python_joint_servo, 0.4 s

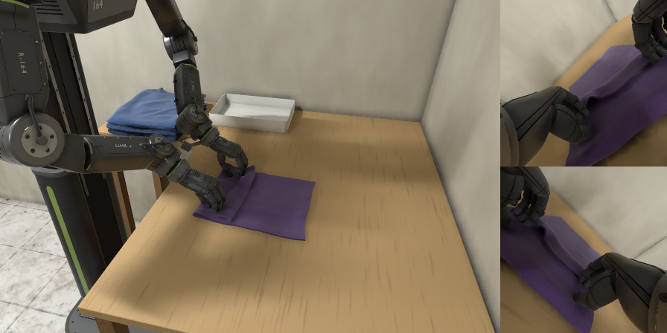R joints 5 25 -71 88 -43 -55 94, 346 -67 20, 23 1 -97, 97 4 23, 15, tips 12 26 104, 18 54 105, 4 53 105, -11 54 102, -23 56 92. L joints 9 29 -73 88 -39 -53 95, 362 86 20, 22 -2 -98, -97 6 -22, 15, tips 13 -26 104, 18 -54 105, 3 -54 105, -11 -55 102, -23 -56 92. Torso joints 941. Base. Camera 610 -766 612, -19 82 -54, 97 23 0
right.servo_j([0.083, 0.441, -1.231, 1.537, -0.749, -0.965, 1.637])
right.gripper.move(0.015)
right.move_thumb(0.012, 0.026, 0.104)
right.move_index(0.018, 0.054, 0.105)
right.move_middle(0.004, 0.053, 0.105)
right.move_ring(-0.011, 0.054, 0.102)
right.move_little(-0.023, 0.056, 0.092)
left.servo_j([0.152, 0.499, -1.274, 1.541, -0.682, -0.932, 1.650])
left.gripper.move(0.015)
left.move_thumb(0.013, -0.026, 0.104)
left.move_index(0.018, -0.054, 0.105)
left.move_middle(0.003, -0.054, 0.105)
left.move_ring(-0.011, -0.055, 0.102)
left.move_little(-0.023, -0.056, 0.092)
torso.move(0.941)
base.move(0.000, 0.000, 0.000)

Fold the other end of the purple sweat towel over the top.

right.servo_j([0.114, 0.440, -1.219, 1.546, -0.615, -0.961, 1.549])
right.gripper.move(0.028)
right.move_thumb(0.013, 0.016, 0.105)
right.move_index(0.018, 0.058, 0.105)
right.move_middle(0.004, 0.058, 0.105)
right.move_ring(-0.011, 0.058, 0.102)
right.move_little(-0.023, 0.061, 0.092)
left.servo_j([0.183, 0.498, -1.269, 1.544, -0.567, -0.926, 1.578])
left.gripper.move(0.029)
left.move_thumb(0.012, -0.015, 0.105)
left.move_index(0.018, -0.059, 0.105)
left.move_middle(0.003, -0.059, 0.105)
left.move_ring(-0.011, -0.059, 0.102)
left.move_little(-0.023, -0.060, 0.092)
